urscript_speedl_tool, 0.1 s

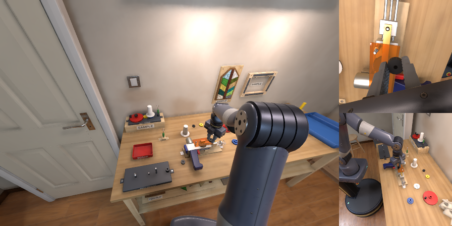R 258 548 469, 0 100 1, 58 1 -81, 24. Base. Camera 1501, 0 59 81, 100 0 0

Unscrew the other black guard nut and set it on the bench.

speedl(in_tool([-0.057, 0.148, 0.008, 0.02, 0.02, 1.87]), a=5)
rq_move(255)
set_base([0.000, 0.000, 0.00])
